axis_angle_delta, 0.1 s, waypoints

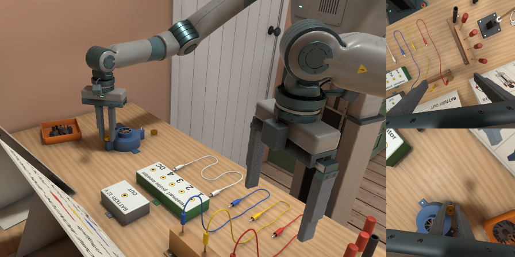R 711 -227 854, 0 0 -100, 83 -55 0, 23. L 579 429 1036, 0 0 -100, 0 100 0, 128. Base. Camera 915 746 1396, -42 -78 -46, -89 45 5

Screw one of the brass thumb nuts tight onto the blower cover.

right position: -0.1 -0.1 -0.1; rotation: -0.01 0.01 -1.00 5.1; gripper: 3.6
left position: 0.0 -0.1 0.0; rotation: 0.71 -0.70 -0.05 0.1
base: 0.0 0.0 0.0
